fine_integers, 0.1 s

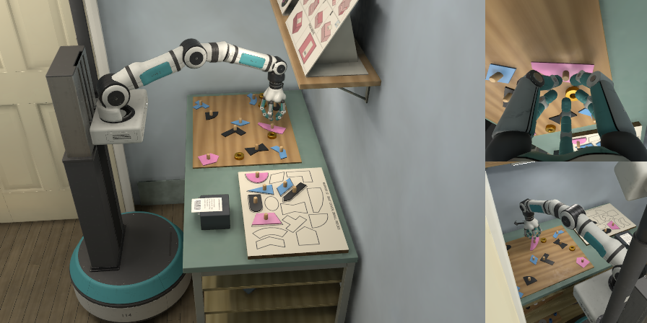R 740 204 82, -5 -7 -100, 19 -98 6, 33, tips 0 -24 147, 23 -8 147, 15 20 147, -14 20 146, -23 -7 147. Base. Camera 446 -1825 1353, 6 80 -60, 100 -8 -1
73999,20375,8233,30640,2921,-935,3319,0,-2429,14664,2348,-799,14695,1480,2002,14689,-1421,2008,14630,-2346,-723,14670,0,0,0

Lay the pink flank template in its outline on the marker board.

73892,20285,5941,30635,2922,-952,2886,0,-2079,14664,1998,-649,14695,1231,1702,14689,-1321,1758,14630,-1996,-673,14670,-16,17,0
